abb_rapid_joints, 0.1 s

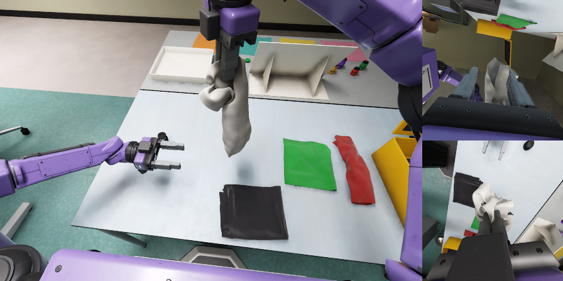R joints 120 10 97 73 -10 -141 2, 459 12 456, 0 0 -100, 85 53 0, 8. L joints 71 73 75 109 21 -62 -108, 412 139 179, 1 -100 -2, 100 1 0, 58. Torso joints 719. Base. Head 6 54. Camera 123 8 684, 58 6 -81, 10 -100 0
T_ROB_R: MoveAbsJ [119.7,10.2,97.2,72.6,-9.9,-141.0,1.5], vmax, fine, tool0;
T_ROB_R: g_MoveTo 8.1;
T_ROB_L: MoveAbsJ [71.2,73.4,75.4,109.3,21.3,-62.5,-108.5], vmax, fine, tool0;
T_ROB_L: g_MoveTo 57.9;
Set_torso [718.6];
Set_base [0.0,0.0,0.0];
Set_head [5.7,54.4];

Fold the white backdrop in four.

T_ROB_R: MoveAbsJ [119.7,10.2,97.2,72.6,-9.9,-141.1,1.3], vmax, fine, tool0;
T_ROB_R: g_MoveTo 4.7;
T_ROB_L: MoveAbsJ [67.6,72.2,76.7,112.2,25.9,-56.2,-117.9], vmax, fine, tool0;
T_ROB_L: g_MoveTo 51.9;
